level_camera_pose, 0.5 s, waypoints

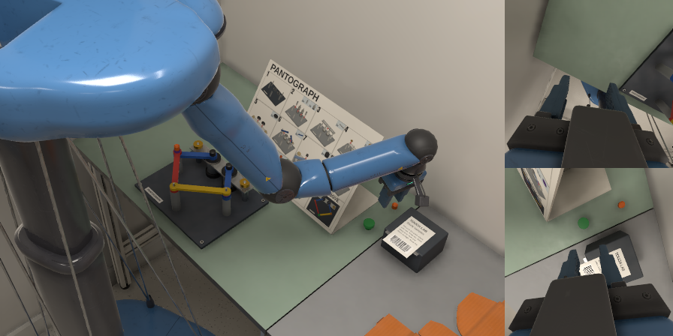R 347 1207 1078, -10 98 19, 89 1 45, 34. L -388 1203 1393, 0 100 0, 88 0 -48, 60. Base. Camera 2146, 0 72 70, 100 0 0
R587802520490598519589501545034 L403801598500600500588500452060 B500500500

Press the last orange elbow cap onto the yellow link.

R600802537490598519589500545034
